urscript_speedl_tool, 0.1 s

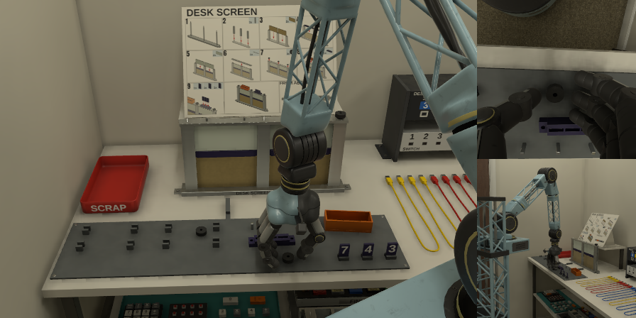R 105 730 805, -4 100 0, -100 -4 -3, 41, tips 0 -33 175, 30 32 178, 0 31 178, -30 31 178. Base. Camera 761, -1 52 86, 100 1 0

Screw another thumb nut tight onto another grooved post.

speedl(in_tool([0.000, 0.000, 0.000, 0.00, 0.00, 0.00]), a=5)
rq_move(188)
set_thumb([0.000, 0.000, 0.000])
set_index([0.000, 0.009, 0.009])
set_middle([0.000, 0.000, 0.000])
set_ring([0.000, 0.000, 0.000])
set_base([0.000, 0.000, 0.00])
